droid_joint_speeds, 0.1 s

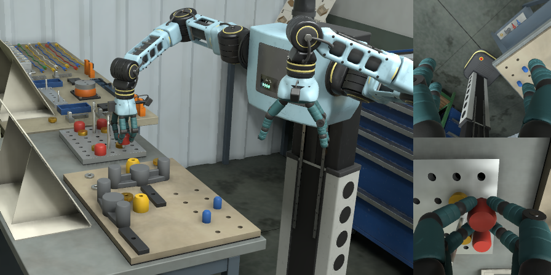R joints 75 104 -95 119 -97 71 122, 317 -458 68, 0 0 -100, 27 96 0, 11, tips 19 -13 129, 19 13 129, -19 14 130, -19 -15 129. L joints 116 66 -91 102 106 -110 164, 433 316 334, 0 0 -100, 57 -82 0, 112, tips 19 66 131, 19 -66 131, -19 -66 131, -19 66 131. Torso joints 753. Base. Camera 1522 1199 831, -64 -68 -35, -74 67 5

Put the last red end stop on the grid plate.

[-0.03, 0.00, -0.03, 0.00, -0.03, -0.06, 0.01, 1.00, 0.000, 0.000, 0.000, 0.000, 0.000, 0.000, 0.000, 0.000, 0.000, 0.000, 0.000, 0.000, 0.00, 0.00, 0.00, 0.00, 0.00, 0.00, 0.00, 0.00, 0.000, 0.000, 0.000, 0.000, 0.000, 0.000, 0.000, 0.000, 0.000, 0.000, 0.000, 0.000, 0.000, 0.000, 0.000, 0.00]
